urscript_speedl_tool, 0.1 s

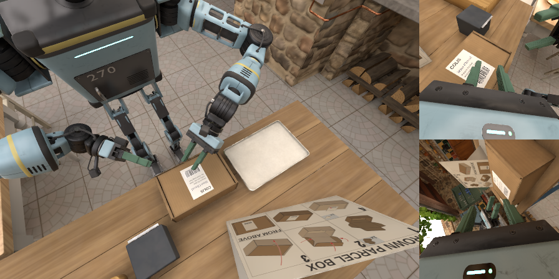R -210 554 223, 92 28 -27, -18 93 33, 60. L -76 587 238, -53 58 -62, -76 1 65, 35. Camera 1508, -2 88 48, 100 2 0

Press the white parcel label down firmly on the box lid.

speedl(in_tool([0.000, 0.000, 0.000, 0.00, 0.00, 0.00]), a=5) # right
rq_move(116) # right
speedl(in_tool([0.070, -0.002, -0.133, 0.00, 0.00, 0.00]), a=5) # left
rq_move(117) # left
